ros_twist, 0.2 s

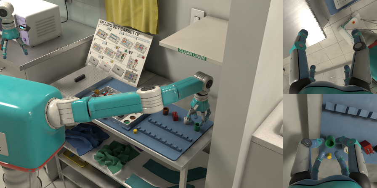R 421 -721 815, 1 0 -100, 81 59 0, 40, tips 0 -27 123, 27 0 123, 0 27 123, -27 0 123. L 410 249 1010, 0 0 -100, 0 -100 0, 126, tips 0 73 123, 73 0 123, 0 -73 123, -73 0 123. Base. Camera -861 -922 1789, 78 29 -55, 35 -94 0

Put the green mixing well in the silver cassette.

right_twist: {linear: {x: -0.002, y: -0.001, z: -0.052}, angular: {x: 0.00, y: 0.00, z: 0.00}}
right_gripper: {position: 0.041}
right_thumb: {thumb_x: 0.000, thumb_y: 0.000, thumb_z: 0.000}
right_index: {index_x: 0.000, index_y: 0.000, index_z: 0.000}
right_middle: {middle_x: 0.000, middle_y: 0.000, middle_z: 0.000}
right_ring: {ring_x: 0.000, ring_y: 0.000, ring_z: 0.000}
left_twist: {linear: {x: 0.000, y: 0.000, z: 0.000}, angular: {x: 0.00, y: 0.00, z: 0.00}}
left_gripper: {position: 0.126}
left_thumb: {thumb_x: 0.000, thumb_y: 0.000, thumb_z: 0.000}
left_index: {index_x: 0.000, index_y: 0.000, index_z: 0.000}
left_middle: {middle_x: 0.000, middle_y: 0.000, middle_z: 0.000}
left_ring: {ring_x: 0.000, ring_y: 0.000, ring_z: 0.000}
cmd_vel: {linear: {x: 0.000, y: 0.000}, angular: {z: 0.00}}
